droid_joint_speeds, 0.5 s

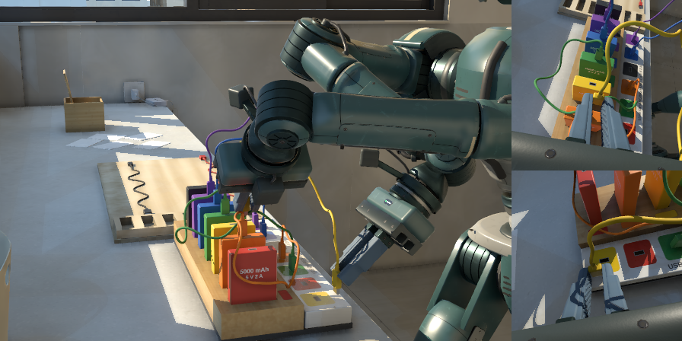R joints 103 -4 -114 100 -119 89 128, 469 36 74, 68 -23 -70, -33 -95 -1, 15. L joints 90 7 -86 45 -49 78 -74, 560 -64 162, -23 -69 -69, -95 32 0, 12. Torso joints 381. Base. Camera 1054 665 431, -55 -80 -25, -82 57 1

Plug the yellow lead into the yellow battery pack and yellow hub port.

[0.03, 0.05, -0.05, 0.00, 0.00, -0.08, -0.02, 1.00, -0.01, -0.06, 0.00, -0.03, -0.01, -0.03, 0.02, 1.00, -0.002, 0.000, 0.000, 0.000]
